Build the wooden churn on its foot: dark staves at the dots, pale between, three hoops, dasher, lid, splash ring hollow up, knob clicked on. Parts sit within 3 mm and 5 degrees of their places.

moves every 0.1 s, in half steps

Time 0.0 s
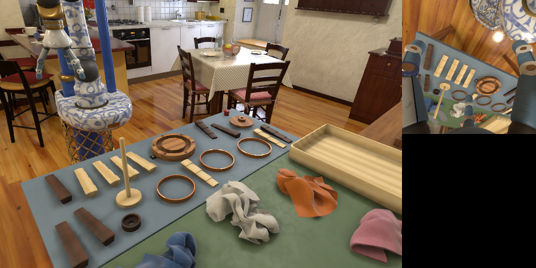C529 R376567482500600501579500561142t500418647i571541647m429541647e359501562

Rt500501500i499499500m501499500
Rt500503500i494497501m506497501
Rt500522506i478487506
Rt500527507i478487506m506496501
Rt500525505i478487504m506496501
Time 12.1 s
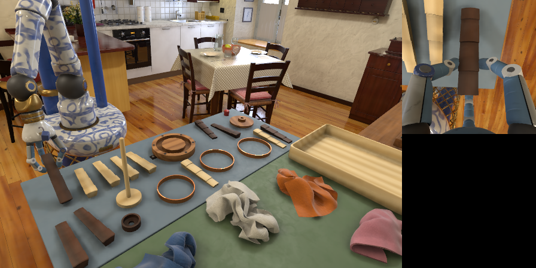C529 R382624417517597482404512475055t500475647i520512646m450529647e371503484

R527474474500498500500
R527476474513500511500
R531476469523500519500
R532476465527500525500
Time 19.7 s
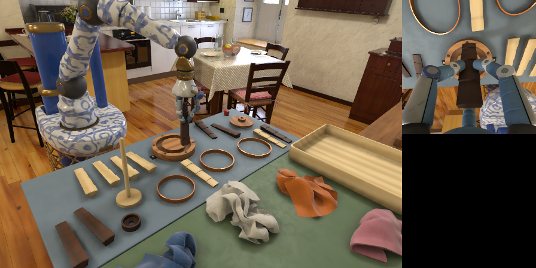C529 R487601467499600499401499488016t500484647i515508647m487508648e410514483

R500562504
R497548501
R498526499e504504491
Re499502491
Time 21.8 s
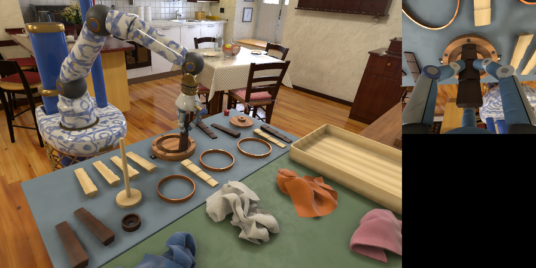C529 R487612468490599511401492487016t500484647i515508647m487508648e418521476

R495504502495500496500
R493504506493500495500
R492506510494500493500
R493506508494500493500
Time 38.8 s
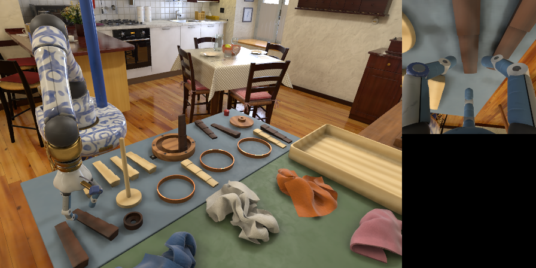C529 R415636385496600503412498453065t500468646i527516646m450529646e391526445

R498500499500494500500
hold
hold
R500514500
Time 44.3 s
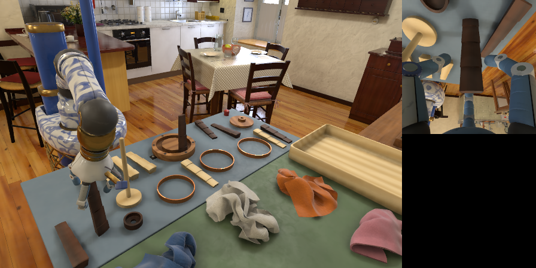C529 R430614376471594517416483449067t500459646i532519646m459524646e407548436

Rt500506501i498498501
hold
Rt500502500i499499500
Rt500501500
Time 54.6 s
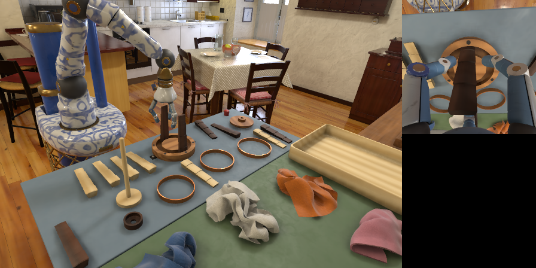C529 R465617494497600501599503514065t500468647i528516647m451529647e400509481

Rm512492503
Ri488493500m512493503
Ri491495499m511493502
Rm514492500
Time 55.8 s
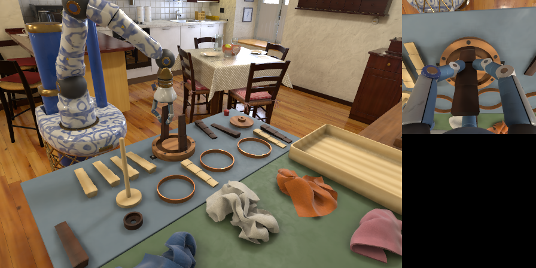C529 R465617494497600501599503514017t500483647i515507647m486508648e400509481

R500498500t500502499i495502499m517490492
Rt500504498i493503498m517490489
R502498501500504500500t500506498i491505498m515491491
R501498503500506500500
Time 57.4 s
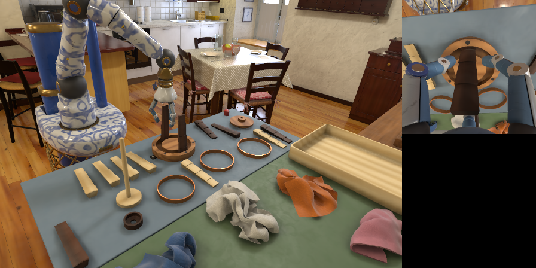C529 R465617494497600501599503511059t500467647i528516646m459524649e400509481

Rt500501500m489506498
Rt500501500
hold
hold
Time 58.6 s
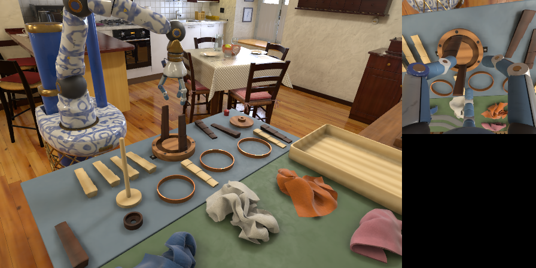C529 R478593499498600500600502509065t500468647i528516646m450529647e399508485

R597516537497506497500
R593532537498506495500
R585550536498506495500
R578564531498506495500
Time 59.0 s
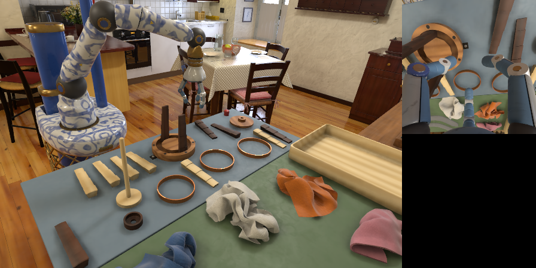C529 R494600506499600499600501505065t500468647i528516646m450529647e419519483

R573574527498506495500
R569580526498506495500
R566582525498506495500
R561582525498504495500
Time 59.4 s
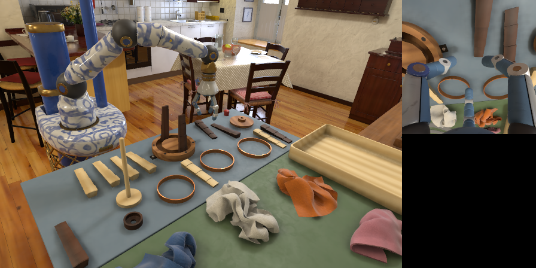C529 R511618512501600497600499500065t500468647i528516646m450529647e434532487

R548586520497504497500e550566515
R530586511
R513570505
R504548501
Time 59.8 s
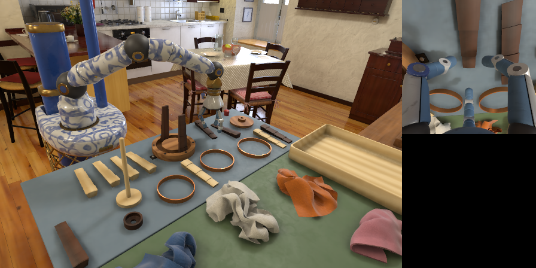C529 R516633514501600495600499498065t500468647i528516646m450529647e443544490

R502526501
R500508500501500498500
hold
hold
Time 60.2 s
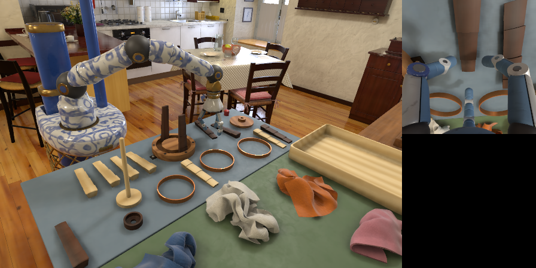C529 R516636514502600496600498499065t500468647i528516646m450529647e443545490

R497516501
R495530502500498500500
R497532503
R497526501
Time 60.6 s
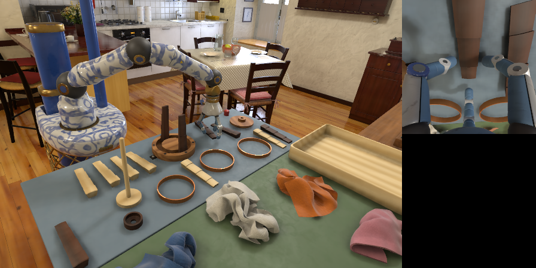C529 R516642515502600496600498499065t500468647i528516646m450529647e444546490

R500516500
hold
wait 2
Rt500507500i493496500
hold
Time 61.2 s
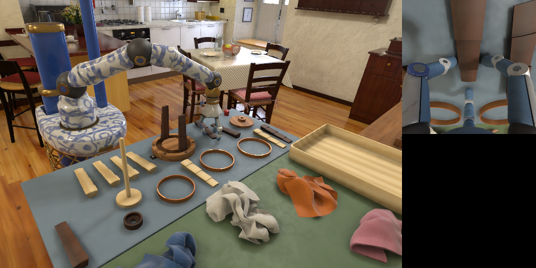C529 R516643515502600496600498499064t500469647i527516647m450529647e445547490

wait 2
Rt500503500i497498500
Rt500504500i496496500
Rt500505499i495495499
Ri495494498
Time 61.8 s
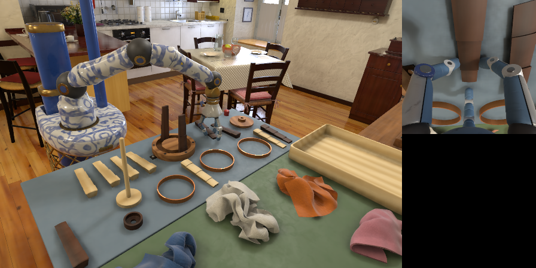C529 R516643515502600496600498499056t500475647i522513648m450529647e445547490

Rt500505498i494493497
Rt500505497i494493496
hold
hold
R501486498
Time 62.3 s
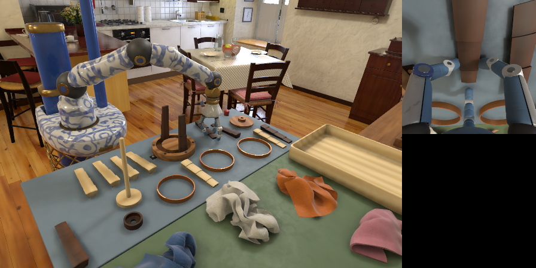C529 R516643515502600496600498500055t500475646i521513646m450529647e445547490

R502472494504500501500
R503460493509500504500
R504456491516500508500
R504452491521500512500
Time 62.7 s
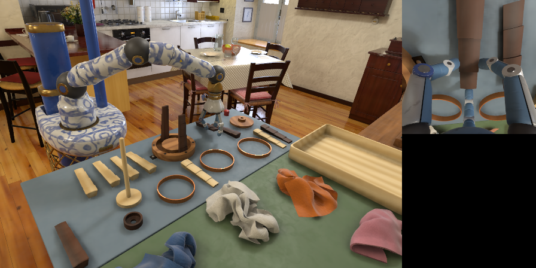C529 R516636514499600502600501499055t500475646i521513646m450529647e444546487

R503452493523500513500
R500454500525500514500
R495460509525500514500
R491466514519500511500
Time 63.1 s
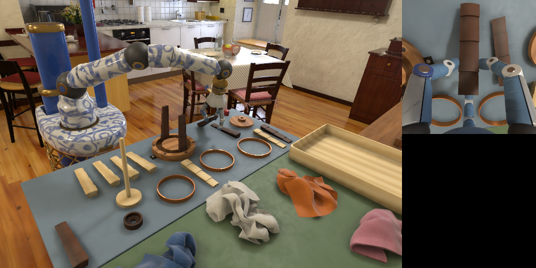C529 R516625514489597521599511500054t500475646i520512646m450529647e444549483

R488470521512500509500
R485474529498500499500
R481476533486500492500
R477474538473500486500
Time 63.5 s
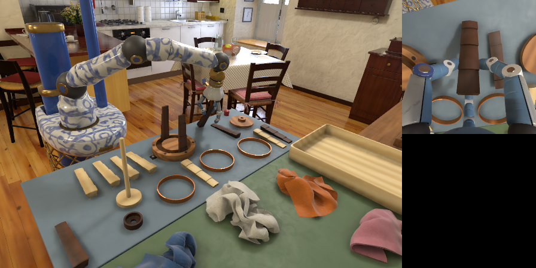C529 R512619521491598517600510500054t500476646i520512646m450529647e442545485

R476476540468500482500
R476478542465500480500
R476480542465500480500e471452555
R477484543467500481500
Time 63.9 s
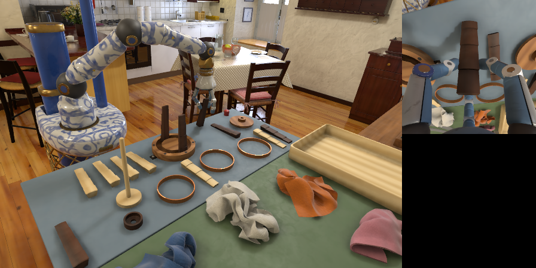C529 R508615529505599491600495500054t500476646i520512646m450529647e435532496

R476488540468500482500
R479494539468500484500
R481500533471500485500
R490502520485500490500
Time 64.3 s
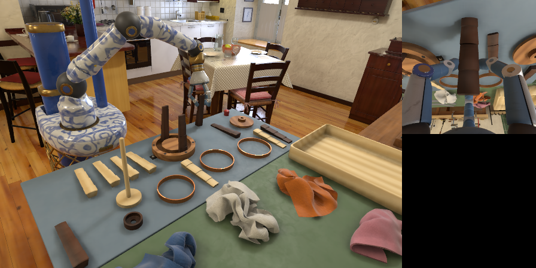C529 R504615536517594470599483502054t500476646i520512646m450529647e431527508

R496498505
hold
hold
Rt500491500i509505500m509495500
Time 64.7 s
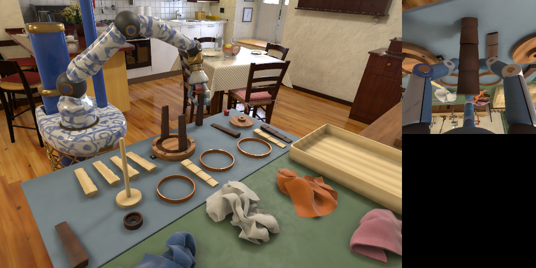C529 R504614536518594470598482502054t500475646i520512646m450529647e431527509

Rt500484500i512507500
Rt500481499i511507499
Rt500493500i507505500
R500500500t500503501i501500501
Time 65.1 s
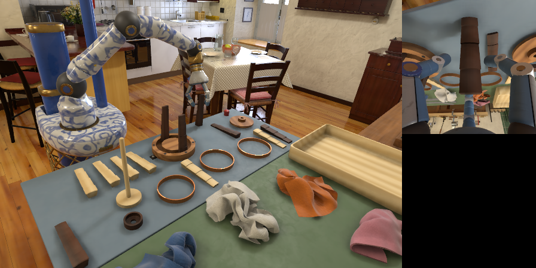C529 R504614536518594470598482502067t500459646i531519645m458524647e431527509

Rt500507501i499499501
Rt500505501i498498501
hold
Rt500501500
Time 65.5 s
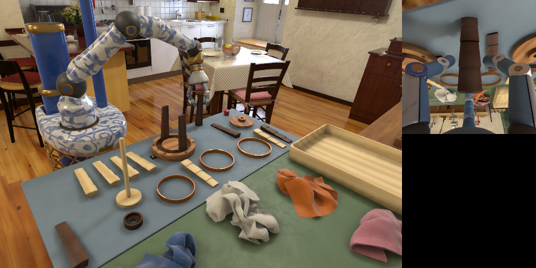C529 R504614536517594470598482502062t500466647i530517647m459524647e431527509

hold
hold
R499504504505500504500
R498510506512500509500
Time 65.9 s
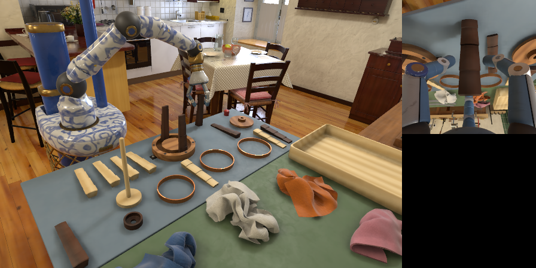C529 R503615536515595472599484502061t500466647i530517647m459524647e431527509

R497514507521502512500
R496516509527502514500
R494518511529502515500
R494520511527502514500
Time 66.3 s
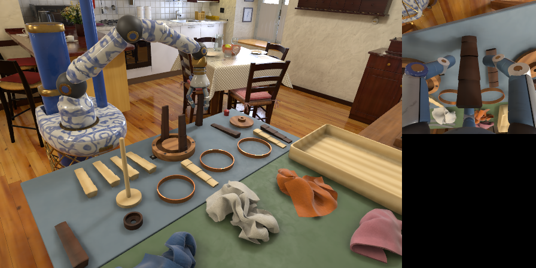C529 R502619539505599491600495498061t500466647i530517647m459524647e434530503

R497514507522502510500
R498508506516500508500
R499504504
hold
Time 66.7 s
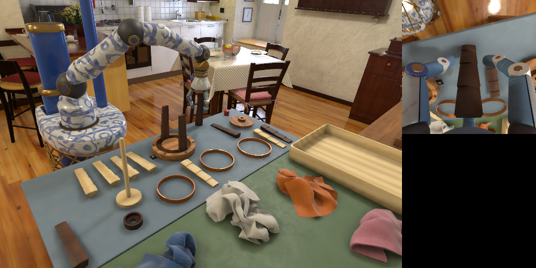C529 R502621540500600500600500498061t500466647i530517647m459524647e436532499

R500500500
hold
Rt500502500
Rt500517500i489494501m515492500
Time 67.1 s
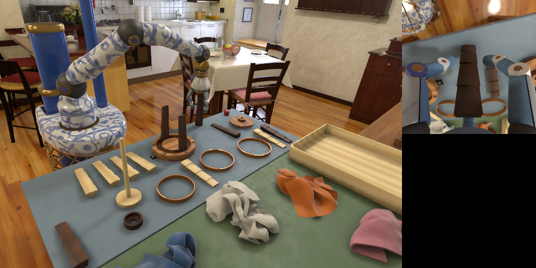C529 R502621540500600500600500498060t500467647i529517647m459524647e436532499

Rt500517500m511494503
Rt500515500i489493501m511494503
Ri490494499m511493501
Rm514492499
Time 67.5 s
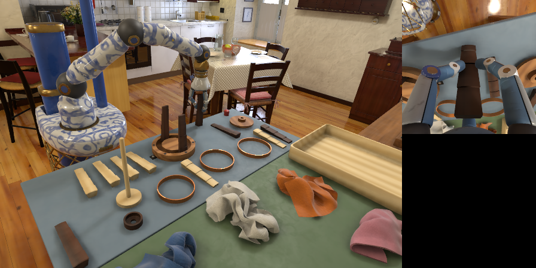C529 R502621540500600500600500498027t500484647i517509648m474515650e436532499

Rm515491498
Rm512493497
hold
Rm508495497
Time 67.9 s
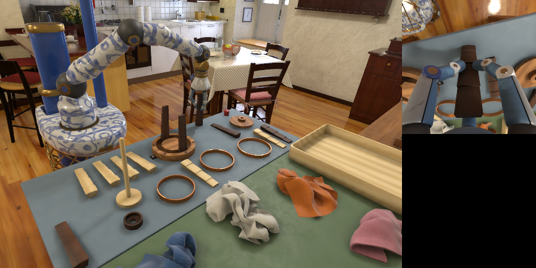C529 R502621540500600500600500498017t500484647i514507647m484509648e436532499

Rt500500499i498500499m511493496
Ri497501499m514491494
Ri496502498m516490492
Rt500503498i494503498m517490490
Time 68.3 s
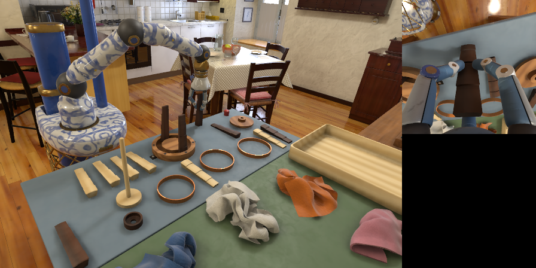C529 R502621540500600500600500498016t500483647i515506647m487507648e436532499

R498484499t500505498i493504498m518490489
R498460499
R491438495500508500500
R480424484500520500500
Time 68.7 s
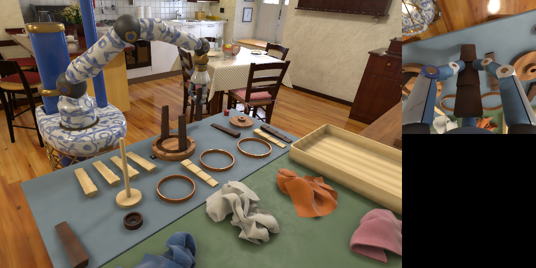C529 R500611539500600500600500493016t500484646i515507646m487508648e433529499

R461428468502532501500
R439440452502544501500e430438471
R430454435502552501500e419438470
R433462423501554503500
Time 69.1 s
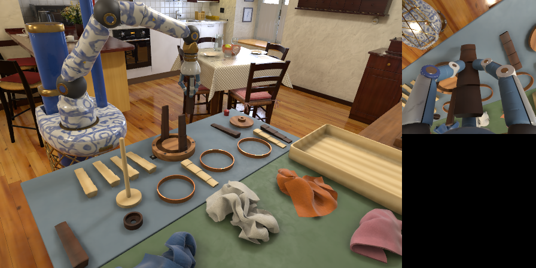C529 R488599528501600501592500461016t500484646i515507646m487508648e419516494

R447472414501554503500
R466484404499554502500
R481498397499554502500
R490512402502548501500
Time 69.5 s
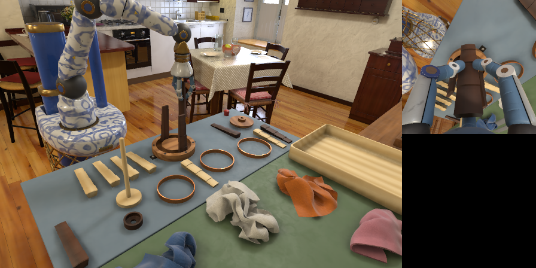C529 R482597508501600501570501428016t500484646i515507647m487508648e405509491

R495534428502534501500
R496558460499516502500
R499564485497504501500
R500554496
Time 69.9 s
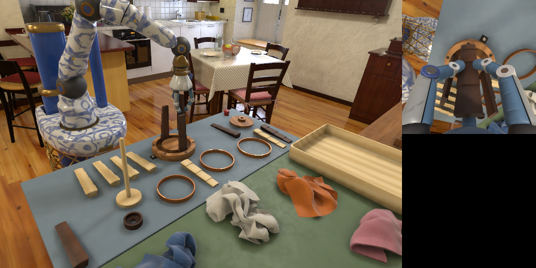C529 R481608500500600502561501421016t500484646i515507647m487508648e407511487

R498534499
R500514500
hold
hold
hold
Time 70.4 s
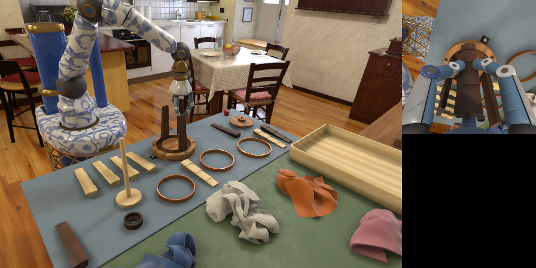C529 R481612500500600501561501421016t500484646i515507647m487508648e409512487

R500500500496502500500
R498504499488502504500
R498506499485502505500
R500506500485500505500
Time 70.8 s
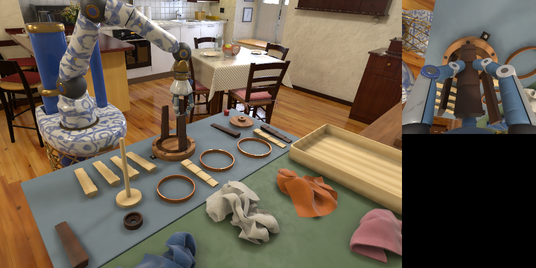C529 R480613499498600493560496420016t500484646i515507647m487508648e410512489

R500504500488500504500
R501504503488500504500
hold
R499504502
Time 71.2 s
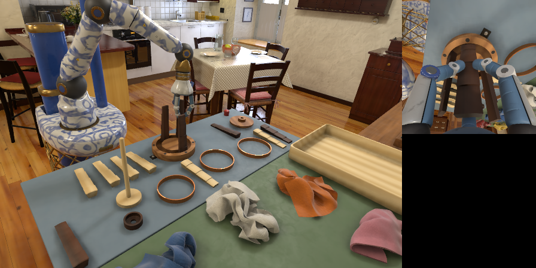C529 R481613499495599487560492421016t500484646i515507647m487508648e413513491

hold
R500502504
hold
R501500503
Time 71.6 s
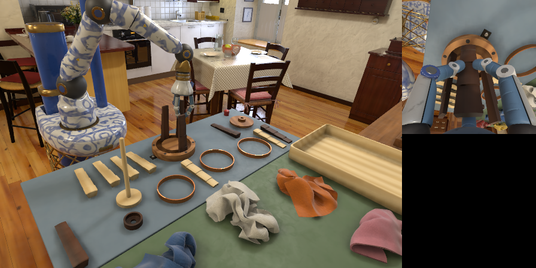C529 R481614500495599487561492421016t500484646i515507647m487508648e413513491

R500502500
R499504497504500500500
R496506492507500498500
R497506490508500496500
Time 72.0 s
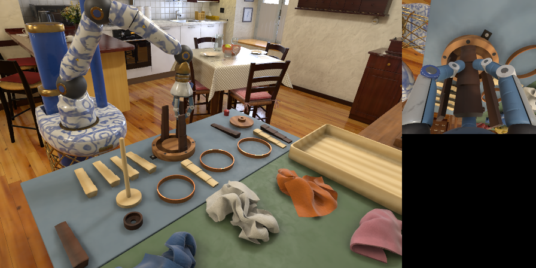C529 R480615499496599490560494421016t500484646i515507647m487508648e413513490

R497504490508500496500
R495506490508500496500
R495506490508500496500
R497506490510500497500
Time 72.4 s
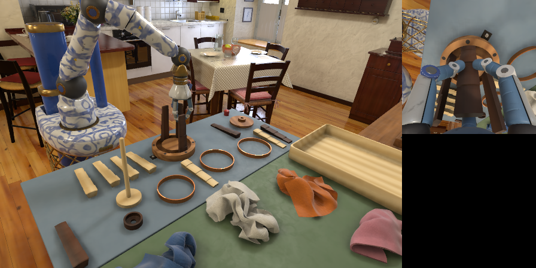C529 R480617497499600496560497420016t500484646i515507647m487508648e411513488

R497506490510500497500
R498506493
R499504497503500499500
hold
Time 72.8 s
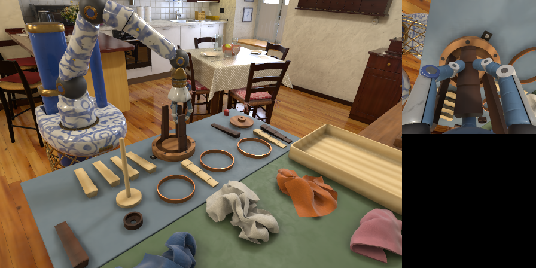C529 R479618496500600500560500420016t500484646i515507647m487508648e410513486

hold
Rt500484500i511506500m489507500
Rt500486498i509505498m487508502
Rt500488496i509505498m484509503
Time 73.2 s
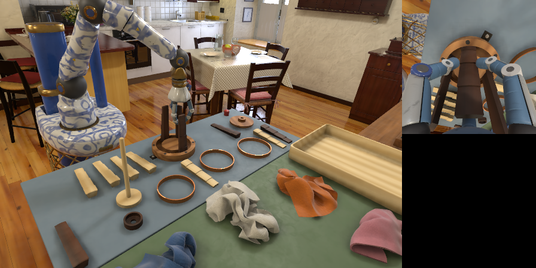C529 R479618496500600500560500420035t500471645i522511645m479513648e410513486

Rt500490499i511507499m483509502
Rt500496501i506505501m485508500
Rt500499503m486508499
Ri500501501m486508498
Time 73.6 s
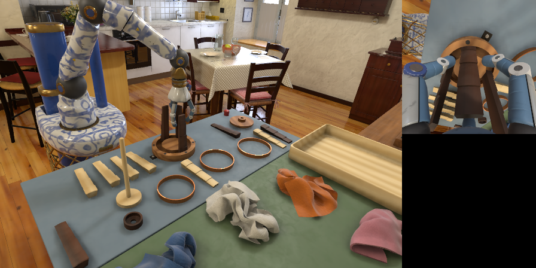C529 R479618496500600500560500420057t500467646i529516646m462522649e410513486

Ri499500501m486508497
Rm490506498
hold
hold
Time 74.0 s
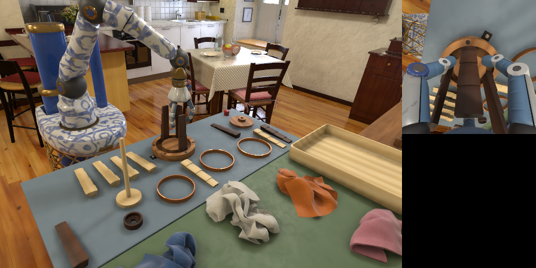C529 R479618496500600500560500420065t500468647i528516647m451528647e410513486

hold
hold
R498474499
R498446499
